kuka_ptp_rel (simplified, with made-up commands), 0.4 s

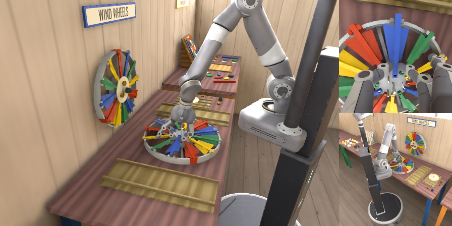R joints -26 26 24 129 -38 25 41, 366 327 883, 11 9 -99, 87 48 14, 8, tips 0 -17 175, 30 94 177, 0 15 177, -30 94 177. Torso joints 769. Base. Camera -291 1059 1520, 63 -63 -46, -70 -71 2

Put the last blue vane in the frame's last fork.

PTP_REL {A1 2.65, A2 2.06, A3 1.01, A4 0.38, A5 1.56, A6 -3.76, A7 -1.06}
GRIP(0.0)
